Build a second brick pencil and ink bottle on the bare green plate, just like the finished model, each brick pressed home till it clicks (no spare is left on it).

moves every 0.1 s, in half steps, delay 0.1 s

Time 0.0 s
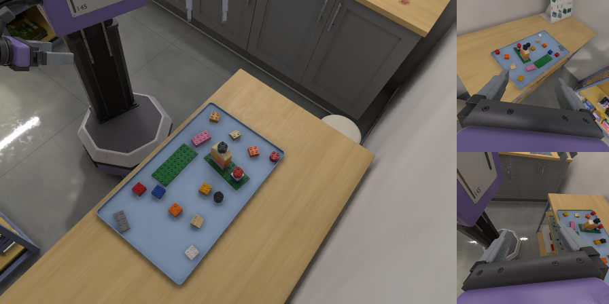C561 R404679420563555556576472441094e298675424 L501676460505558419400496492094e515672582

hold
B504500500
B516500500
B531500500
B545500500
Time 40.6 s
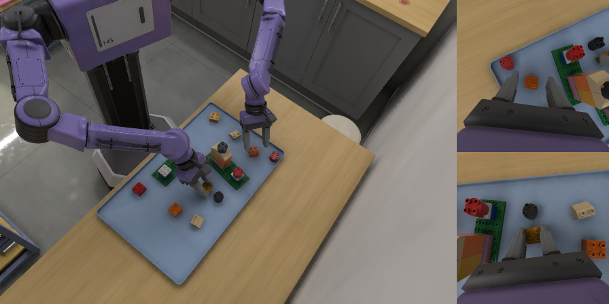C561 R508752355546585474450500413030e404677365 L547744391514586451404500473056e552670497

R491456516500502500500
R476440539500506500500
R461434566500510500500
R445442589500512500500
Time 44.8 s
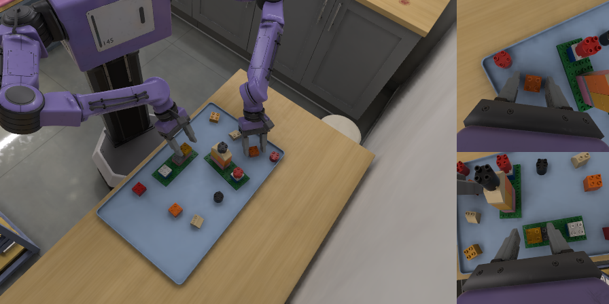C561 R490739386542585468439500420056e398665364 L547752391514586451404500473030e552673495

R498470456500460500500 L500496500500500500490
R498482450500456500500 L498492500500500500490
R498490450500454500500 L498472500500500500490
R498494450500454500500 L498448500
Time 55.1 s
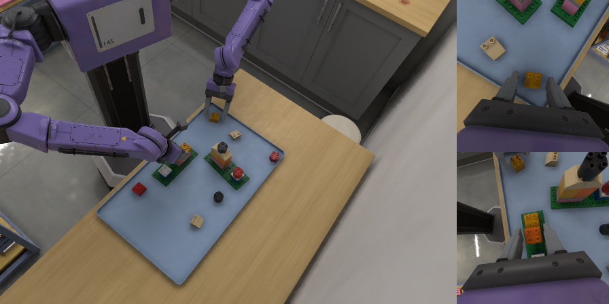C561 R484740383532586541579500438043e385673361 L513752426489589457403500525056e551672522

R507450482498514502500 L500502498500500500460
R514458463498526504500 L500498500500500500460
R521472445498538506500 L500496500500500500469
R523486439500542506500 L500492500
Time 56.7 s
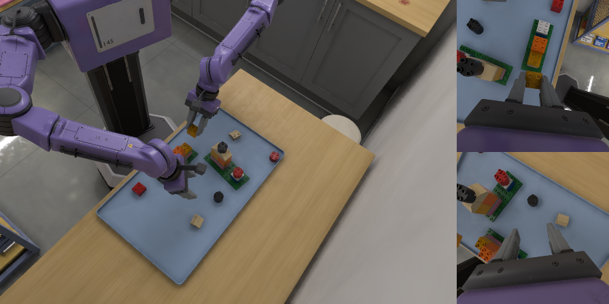C561 R497733348540591506505504400056e394666363 L493733396476590463417500555030e549663486

R519518439496544506500 L482526467498510500500
R519522441496542506500 L493526488
R519526443498542506500
R517530447498538506500 L502510502500500500500
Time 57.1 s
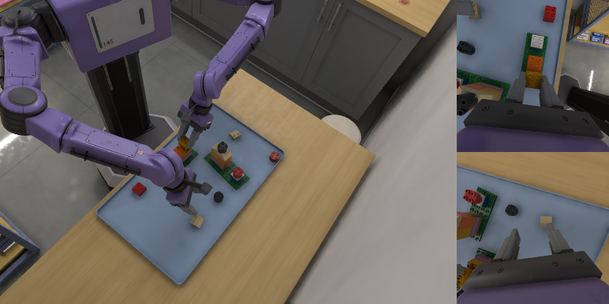C561 R500737337536593494479502402056e401667364 L488737388472589465421500562030e546665477

R512536461498528504500
R507538474498518502500
R503528488 L500500500
R500514494500504500500
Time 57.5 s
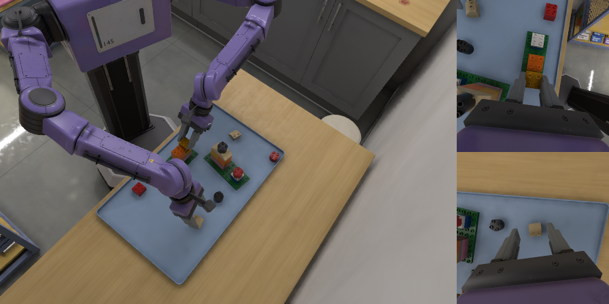C561 R502742329532594487461500408056e409671367 L489738388472589465422500562030e546666477

hold
hold
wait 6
L498502498
hold
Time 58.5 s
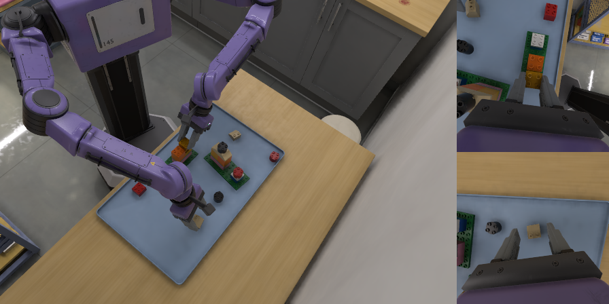C561 R502744329532594487460500408056e410672367 L489738388472589465421500562030e546666477

L496504496
L498506498
L498508498
L498510500
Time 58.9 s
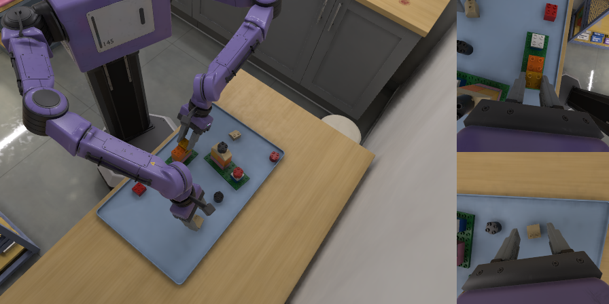C561 R502744329532594487460500408056e410672367 L488739388472589465421500562030e546666476

L500512500
L500516500
L500520500502500498500
L500526500
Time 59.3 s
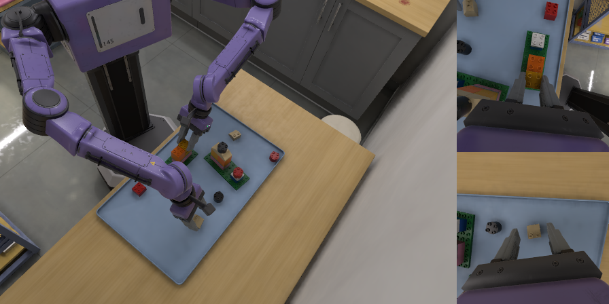C561 R502744329532594486460500408056e410672367 L488740388472589464421500562030e546667476

L500526500
hold
hold
hold
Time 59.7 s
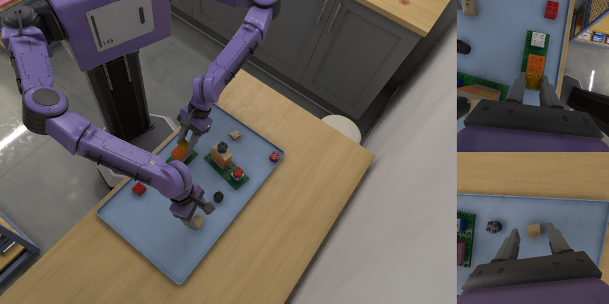C561 R502744329532594486460500408056e410672367 L488741388473589464421501562030e545667475

R502518498 L500512500
R502532498 L500502500
R502544498500500502500
R502542498 L500500500502500500512
R500534500
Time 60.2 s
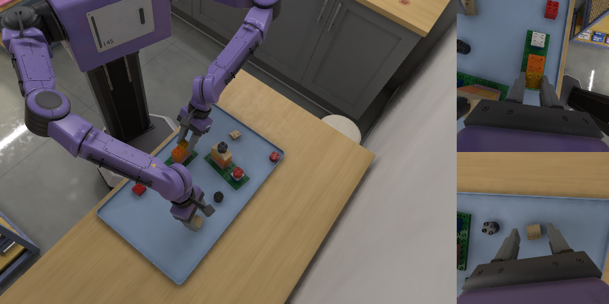C561 R502748329531594487460500409056e410674367 L488741388473590465421500562030e545667475

R500526500 L500494500
R500516500 L500474500
R500510502500500500460 L502454502500498500513
R500502502500500500460 L518448509500484500500
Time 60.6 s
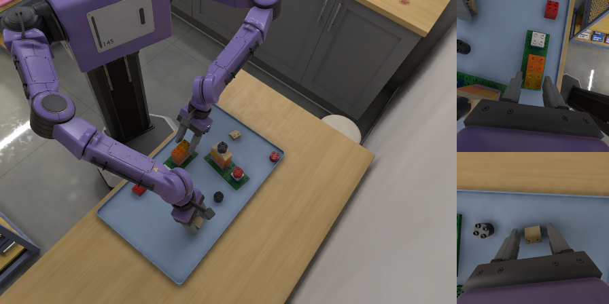C561 R502753329531594486460500408056e412677368 L488740388473590465421500562042e545667475

R500498502500500500460 L533456518500470500500
R500496500500500500490 L547472522498458500500
R500492502500500500490 L553486527498454500500
R498474504500504500490 L555496527500454500500
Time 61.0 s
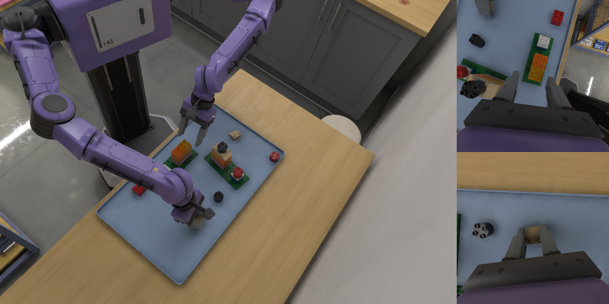C561 R502754329531594486460500408031e412677368 L493732390478590461414500550055e547662481

R496454510500510500500 L555500527500454500500
R491440522500524500500 L553502527500454500500
R486438533500536500500 L553504527498452500500
R484446541500544500500 L553504527498452500500
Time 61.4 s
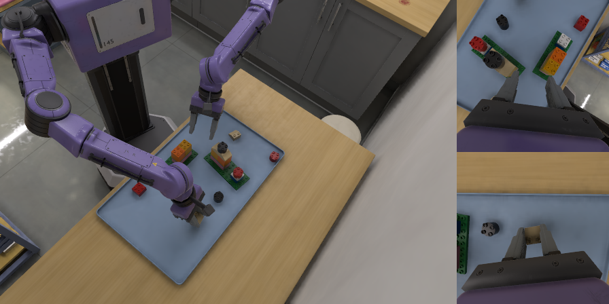C561 R502747330530594485455500411031e410672367 L502732394489589456403500524055e549661488

R482454543500546500500 L555508529498452498500
R482464545500548500500 L555510529500454498500
R482470545500548500500 L555512529500454500500e506508530
R480476545500548502500 L555512529500454500500e507512528
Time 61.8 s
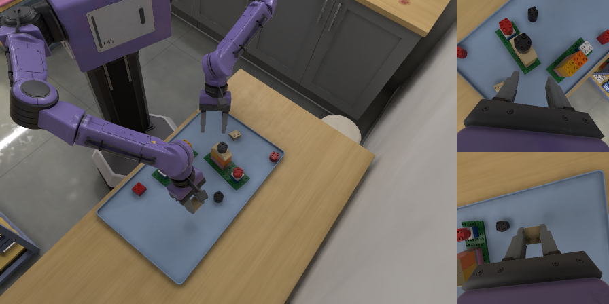C561 R499739338526594477433500426031e406663367 L512733399502589454400501496055e550661494

R480478545500548502500 L555516529498454500500
R482478545500548502500 L555518529498454500500
R482482545500548500500 L553522531498454500500
R482484545500548500500 L551526529500454500500
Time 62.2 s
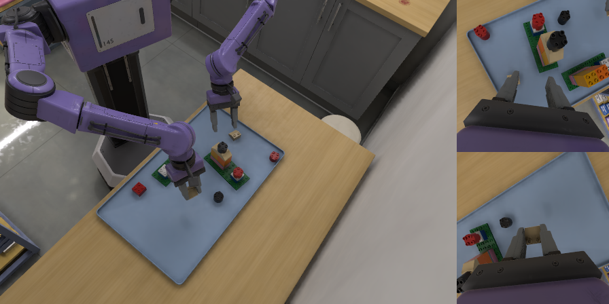C561 R496735345518594470414500448031e407657368 L521735404514588456405500469055e552663499

R480484545500548500500 L547530526500458498500
R480486547502548500500 L537536520500468498500
R480486547502548500500 L523538515500478498500
R480488547502548500500 L512530509
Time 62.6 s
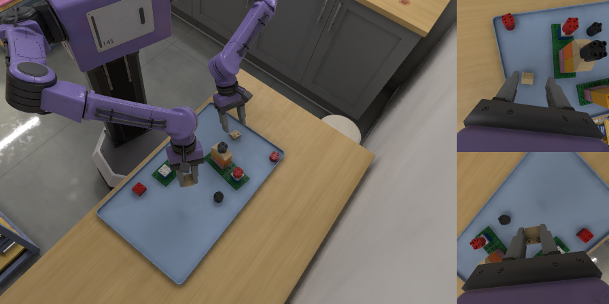C561 R493732353509594466403500475031e408653370 L529740408525588460416500446055e552665501

R482490547500548502500 L504516504500496500500
R482492549500546502500
R482494549500546502500
R480494549500548500500
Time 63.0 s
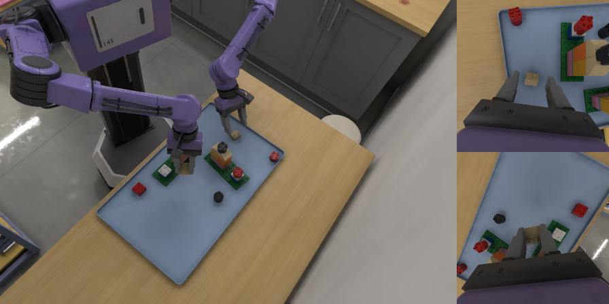C561 R489730361499594466400500503031e411650372 L531744409527588462418500442055e552666500

R480494547500548500500
R480496549500548500500
R480498549500548500500
R482502549500546500500
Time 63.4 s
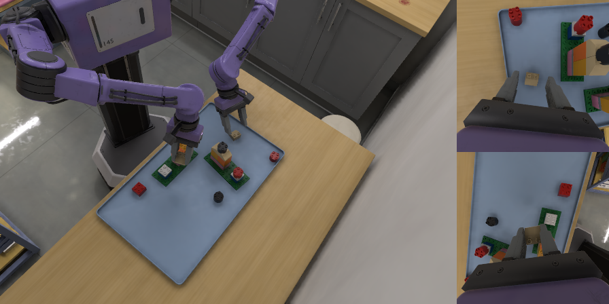C561 R486729370489594467405500531031e414649374 L531744409527588461418500442055e552666500

R482506547500544500500
R484512539502538500500
R489516529502530500500
R493520518502518502500
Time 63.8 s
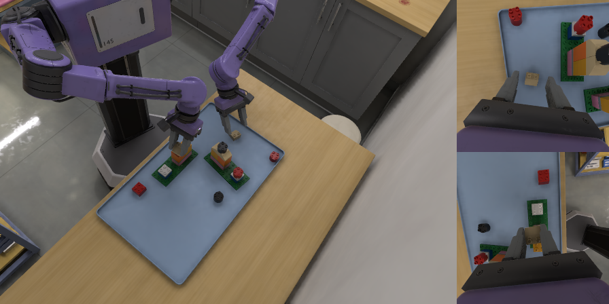C561 R483730378481594471417500555031e417649375 L531744409527588461418500443055e552666500

R496524510
R498518504500502500500
hold
hold
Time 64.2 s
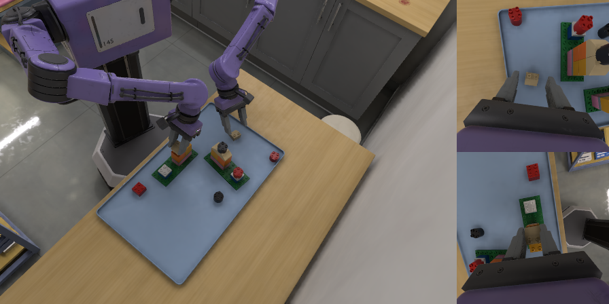C561 R482733380478594473421499562031e418652375 L531744409527588461418500443055e552666500

R500500500500500500500
hold
hold
hold
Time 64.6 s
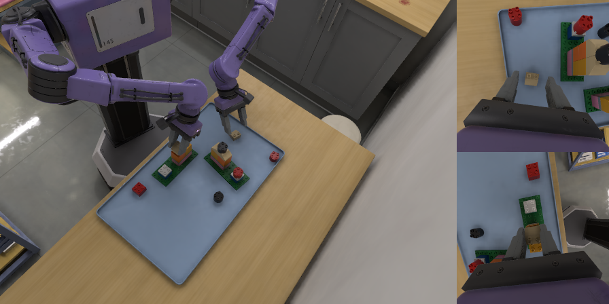C561 R482734381479594473421500562031e418652375 L531744409527588461418500443055e552666500

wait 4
R500502498
R498506498
R498510498
R498512500
R500514500
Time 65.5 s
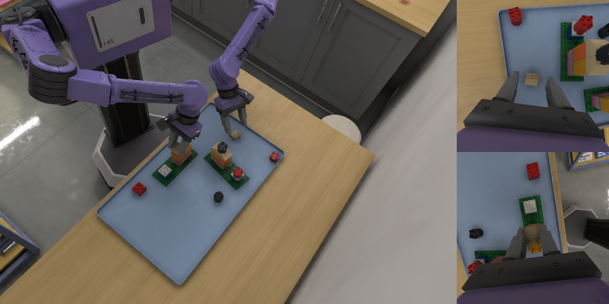C561 R482735380479594473421500562031e418652375 L531744409527588461418500443055e552666500

R500518500
R500522500
R500526500
R500522500
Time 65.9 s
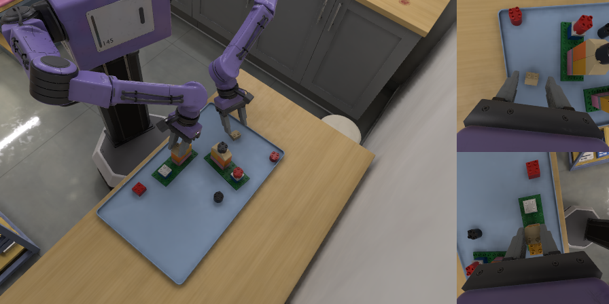C561 R482736380479594473421500562031e419653375 L531744409527588461418500443055e552666500

hold
R498522500502500500500
hold
hold
R498512500 L502514496
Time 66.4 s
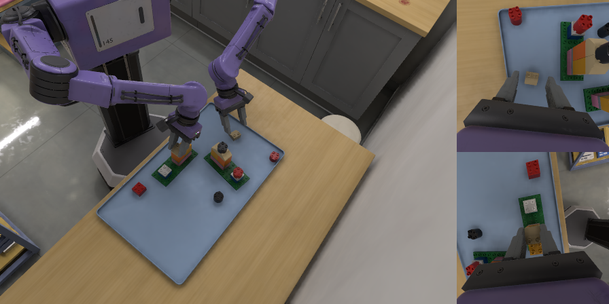C561 R482736380479594473421500562031e419653375 L531744410527588461418500443055e552666500

R498502500 L502530498
R498500500 L502542498
R498500500502500500512 L500542498
L498534500
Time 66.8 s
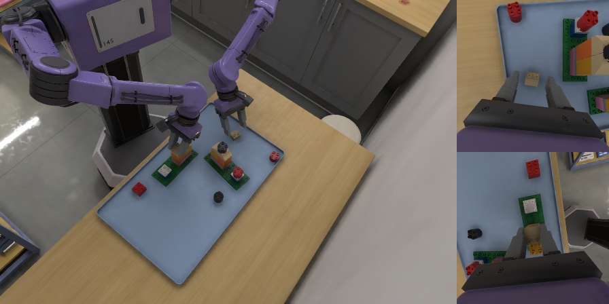C561 R482736380479594473421500562031e418653375 L531749409527588462418500442055e552669499

R500494500 L498526500
R500474502 L500516502
R502454500500498500513 L500508500500500500460
R508450492498486500500 L500502500500500500460
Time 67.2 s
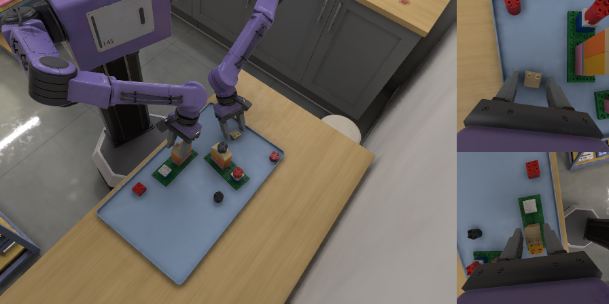C561 R482735380479594474421500562043e418653375 L531753409527588462418500442055e552670498

R517458485496472498500 L500498500500500500460
R521472477496460498500e494474508 L500496500500500500490
R525482475494456498500 L500496500500500500490
R525490475494454498500 L500496500500500500490
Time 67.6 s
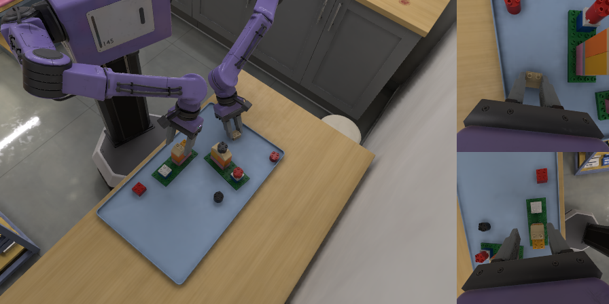C561 R484728378484594470414501551056e417648376 L531753409527588462418500442030e552670498

R527492475494454496500
R527494475494454496500
R527496475494454496500
R525498477494454498500
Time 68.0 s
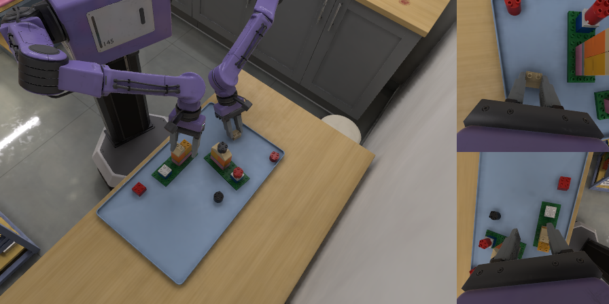C561 R489726374494593464403504526056e415646376 L531752409527588462418500443030e552670498

R527498477496454498500
R527498477496456498500
R527498477494456496500 L500498500
R525498477494456496500 L496480498500502500500
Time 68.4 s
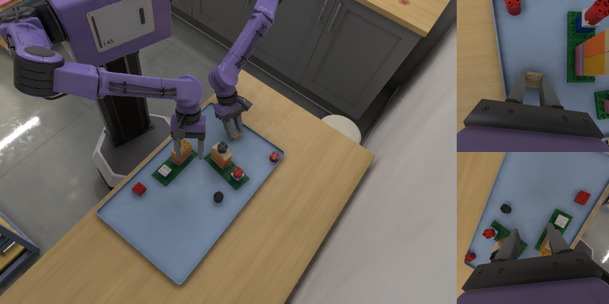C561 R494726369507592461400506495056e412647374 L531752409527588462418500442030e552670498

R525500479494454496500 L490458496500508500500
R525500479494454496500 L477438487500520500500
R527502479494454496500 L463430480500532500500
R527502479494456496500 L453436474500540500500
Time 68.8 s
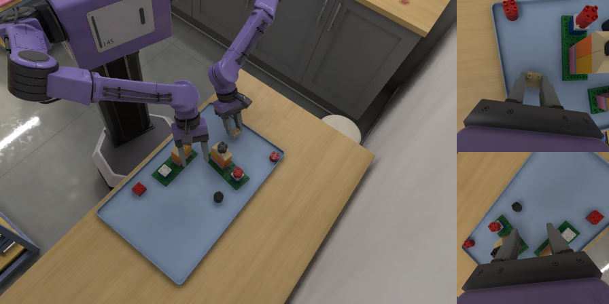C561 R498726366518590461404507471056e410648373 L529747408525588460416500446030e552667499

R527504479496456496500 L449446471500544500500
R527504481496456498500 L447458471500544500500
R525504481496454498500 L447464471500546500500
R525506481494454496500 L447470471500546500500
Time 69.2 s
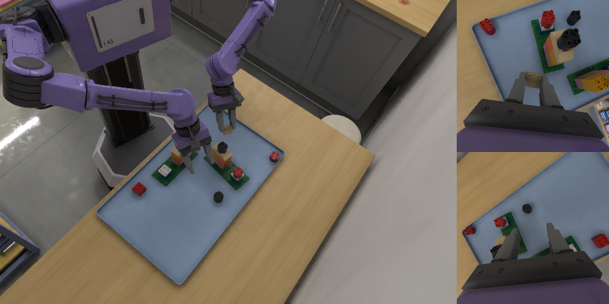C561 R503726362531589466417508444056e407651370 L520736403514588455404500472030e551662498

R525506481494454496500 L449476473500544502500
R525506479494456496500 L449478473500544502500
R525508481494456496500 L449480473500544502500
R525510481494456496500 L449482473498546500500
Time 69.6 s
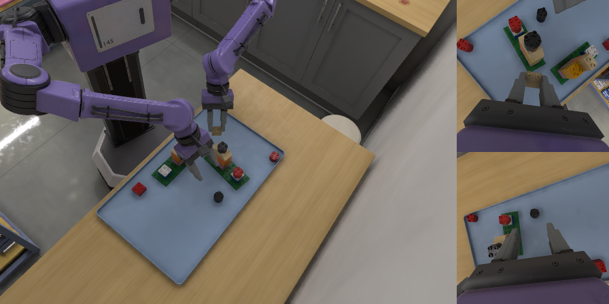C561 R507727359540587472433507426056e405654368 L512732399503588453400500495030e551661495

R525512483494454496500 L447484473498546500500
R525512481494454496500 L447488473498544500500
R523514483496454498500 L447490475500544500500
R523516483496454498500 L449492475500544500500
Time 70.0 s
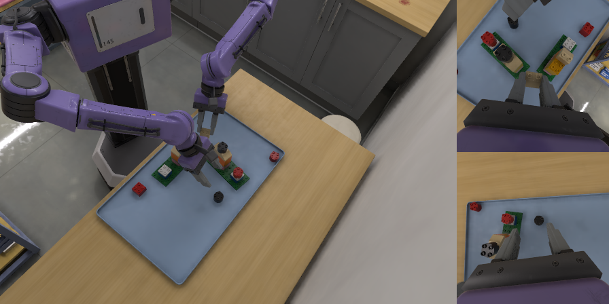C561 R511729356548586481456505410056e404659367 L503729395490588454402500522030e549660491

R523518483494454498500 L449494477500544500500
R523524483494454496500 L451500478500544502500
R523528483494456496500 L453504480500542502500
R521536485494458496500 L461510482500534502500
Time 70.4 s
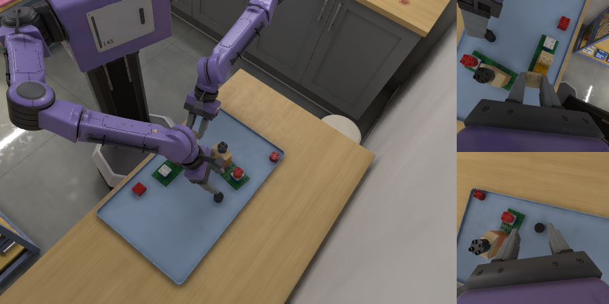C561 R515732353553585493482503402056e405665366 L494728391478588458411500546030e548660484

R521544487496460496500 L471518487500526500500
R515548489496470498500 L482522493
R508548492498480498500 L492522498
R504534498 L498516500500502500500
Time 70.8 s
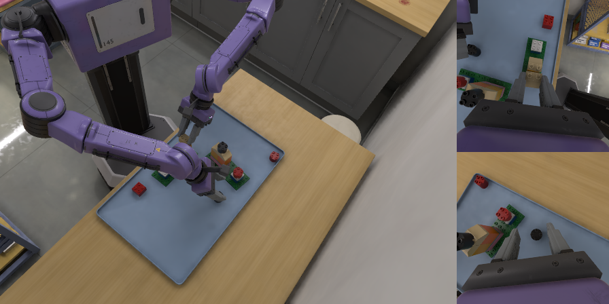C561 R519740350555584504507501400056e410676367 L488731388471588463421500561030e546663478

hold
hold
R498500500 L500500502
hold
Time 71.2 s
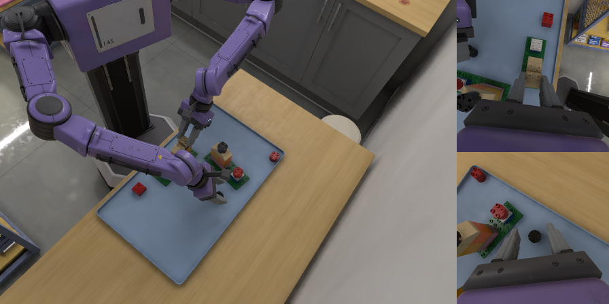C561 R519744350555583505509500400056e410677367 L488733388471588463421500562030e546663478

hold
L500500500
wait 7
L498502498
hold
L498504496
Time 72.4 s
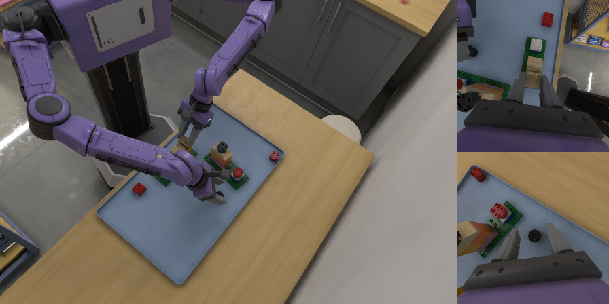C561 R519744350555583505509500400056e410677367 L488733388471588463421500562030e546663478

L498506496
L498508498
L498510500
L500514500
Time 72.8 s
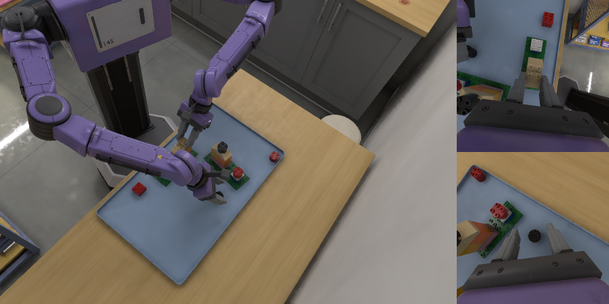C561 R519744350555583505509500400056e410677367 L488734388471588463421500562030e546664477

L500518500
L500522500
L500528500502500498500
hold
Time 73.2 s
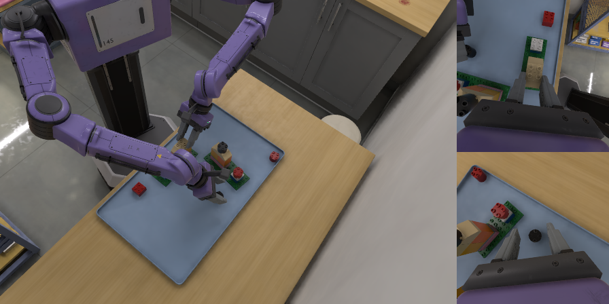C561 R519743350555583505509500400056e410677367 L488736388471588462421500562030e546664477

hold
hold
R502516498 L500512500
R502530498 L500502500
R502542498 L500500500
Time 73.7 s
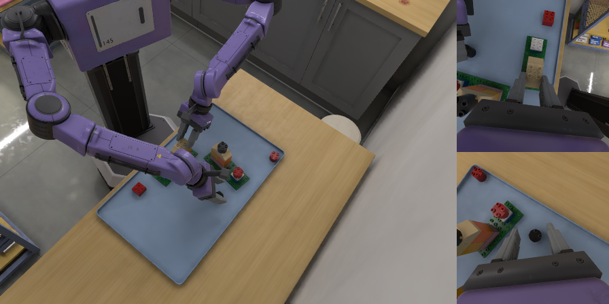C561 R519744350555583505509500400056e410678367 L488736388471588462421501562030e546664477

R502542498 L500500500502500500513
R500534500
R498526500 L500496500
R498516498 L500474500
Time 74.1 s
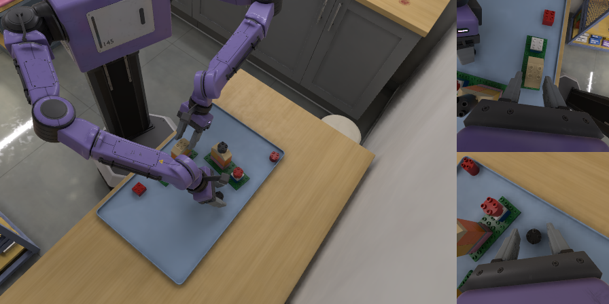C561 R519751350555583505509500400056e411682368 L488736388471588463421500562043e546664477

R500510500498500500460 L504452500500496500500
R500502500500500500460 L522430499500484500500
R500498502500500500460 L542422498498472500500
R500494500500500500490 L558432497498462500500
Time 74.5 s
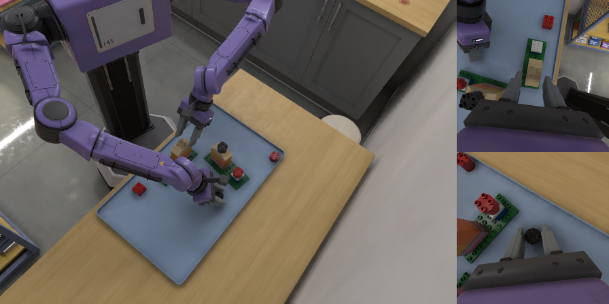C561 R519753350555583505509500400031e411683368 L489729387472588463420500560043e546661479

R500492502500500500490 L566450497498456500500
R498478502500500500490 L570470497498454498500
R496458506500498500500 L572482498498454498500
R483432517500496500500 L570490497498454498500
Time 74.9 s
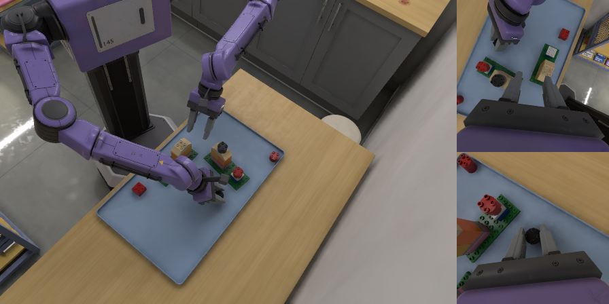C561 R519751350555583505509500400030e411682368 L500719387482588456408501538043e547656485

R470412533500492500500 L570494499498454500500
R453410552500488502500 L570498499498454500500
R441416565500484502500 L570500499498454500500e505504514
R430430575500482502500 L572506500498454498500
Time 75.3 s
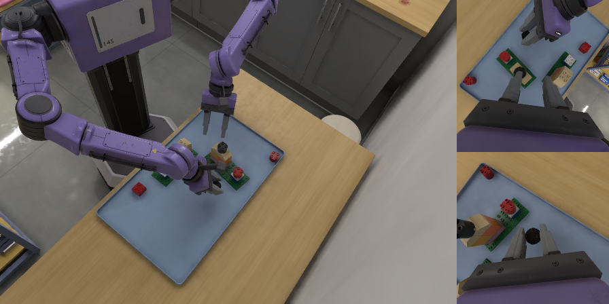C561 R515738355555583507513500401030e404673365 L512718386495587452401501512043e548655489

R426440580502480500500 L570508501498454498500
R422452586502478500500 L572512502498454498500
R420462588502478500500 L570512501498454498500
R420474588502478502500 L572514502498454500500
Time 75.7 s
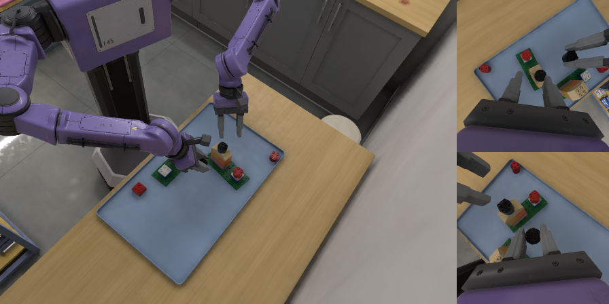C561 R503727368554583512523499403030e391665362 L524719386509587451401502484043e548655490

R426486582502480502500 L570516501498454500500
R441504567502484502500 L572520502498454498500
R458516548500488500500 L570522501498454498500
R477524527 L570524501498454498500
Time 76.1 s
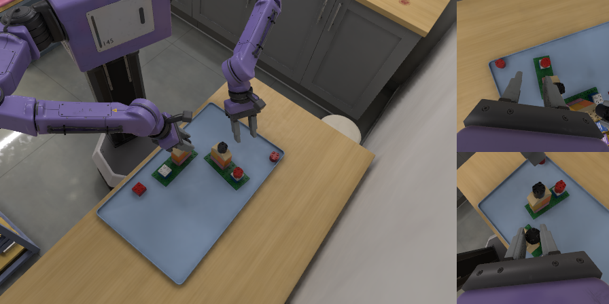C561 R491724382552583519534499406030e380663362 L537722386522586455409501458043e548656490

R489524511 L570526503498454498500
R496518504 L570530503498454500500
L570534505498454500500
R500502500 L570538505498454498500
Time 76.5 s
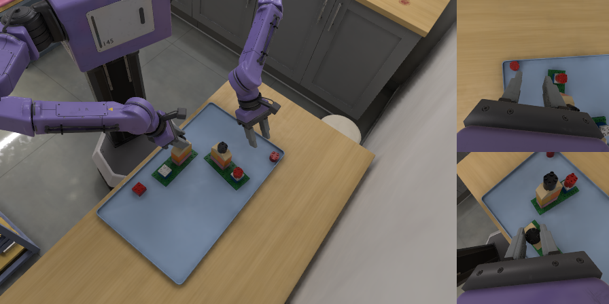C561 R488728385552583520537499407030e378664362 L550727387535586463426501432043e548658486

L568544505498454498500
L566550505498456498500
L558558505498460500500
L544558504498470498500
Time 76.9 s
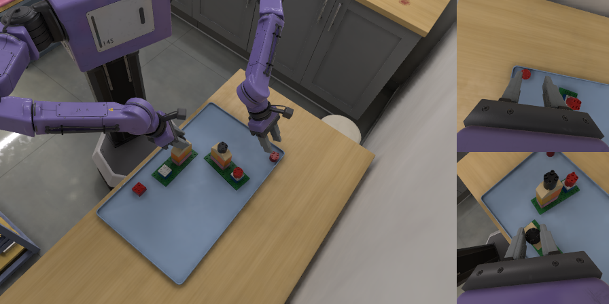C561 R488728385552583520537499407030e378664362 L561734387544585472445501417043e547661482

L526554503498482498500
L510536500
hold
L500504500500500500500
